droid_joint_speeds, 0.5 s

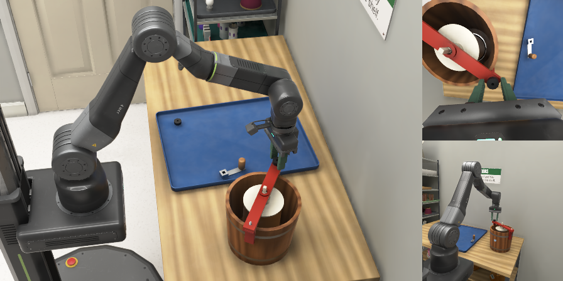R joints 1 40 72 0 68 167, 614 -72 1030, 0 0 -100, -21 98 0, 35. Torso joints 492. Base. Camera 256 -1119 2204, 11 69 -71, 99 -15 1

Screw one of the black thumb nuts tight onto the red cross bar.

[0.00, 0.00, 0.00, 0.00, 0.00, -1.54, 0.68, 0.000, 0.000, 0.000, 0.000]
